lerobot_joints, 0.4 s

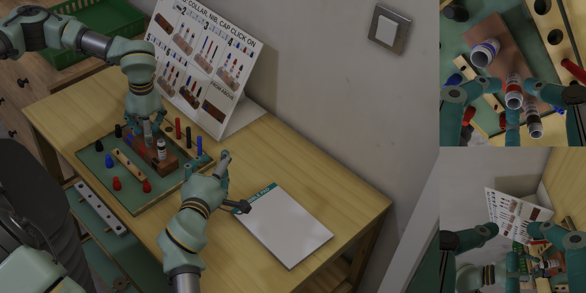R joints 21 60 -36 133 21 -35 -92, 517 -190 205, 84 52 -16, -38 35 -85, 39, tips 0 -28 146, 24 14 147, -24 14 147. L joints 84 23 -91 91 -129 105 34, 520 86 93, 0 0 -100, 100 -1 0, 30, tips 0 23 146, 20 -11 146, -20 -12 146. Torso joints 360. Base. Camera -2 -765 1065, 47 51 -72, 74 -67 1
{"right_j1.pos": 21.2, "right_j2.pos": 59.6, "right_j3.pos": -35.8, "right_j4.pos": 132.7, "right_j5.pos": 20.9, "right_j6.pos": -35.0, "right_j7.pos": -91.9, "right_grip.pos": 28, "right_thumb_x.pos": 0.0, "right_thumb_y.pos": -27.6, "right_thumb_z.pos": 146.3, "right_index_x.pos": 24.1, "right_index_y.pos": 13.7, "right_index_z.pos": 146.7, "right_middle_x.pos": -24.1, "right_middle_y.pos": 13.7, "right_middle_z.pos": 146.7, "left_j1.pos": 84.0, "left_j2.pos": 23.4, "left_j3.pos": -90.5, "left_j4.pos": 91.5, "left_j5.pos": -128.9, "left_j6.pos": 105.4, "left_j7.pos": 34.3, "left_grip.pos": 21, "left_thumb_x.pos": 0.0, "left_thumb_y.pos": 23.0, "left_thumb_z.pos": 146.3, "left_index_x.pos": 20.0, "left_index_y.pos": -11.5, "left_index_z.pos": 146.4, "left_middle_x.pos": -20.0, "left_middle_y.pos": -11.5, "left_middle_z.pos": 146.3, "t1.pos": 359.9, "forward.pos": 0.0, "left.pos": 0.0, "turn_left.pos": 0.0}

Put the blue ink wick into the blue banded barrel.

{"right_j1.pos": 21.1, "right_j2.pos": 59.6, "right_j3.pos": -35.8, "right_j4.pos": 132.6, "right_j5.pos": 20.9, "right_j6.pos": -34.9, "right_j7.pos": -91.9, "right_grip.pos": 28, "right_thumb_x.pos": 0.0, "right_thumb_y.pos": -27.8, "right_thumb_z.pos": 146.3, "right_index_x.pos": 24.4, "right_index_y.pos": 13.8, "right_index_z.pos": 146.8, "right_middle_x.pos": -24.4, "right_middle_y.pos": 13.8, "right_middle_z.pos": 146.8, "left_j1.pos": 89.8, "left_j2.pos": 20.4, "left_j3.pos": -89.8, "left_j4.pos": 87.9, "left_j5.pos": -125.5, "left_j6.pos": 109.4, "left_j7.pos": 31.5, "left_grip.pos": 16, "left_thumb_x.pos": 0.0, "left_thumb_y.pos": 20.1, "left_thumb_z.pos": 145.3, "left_index_x.pos": 16.1, "left_index_y.pos": -9.4, "left_index_z.pos": 144.4, "left_middle_x.pos": -16.1, "left_middle_y.pos": -9.5, "left_middle_z.pos": 144.3, "t1.pos": 359.9, "forward.pos": 0.0, "left.pos": 0.1, "turn_left.pos": 0.0}
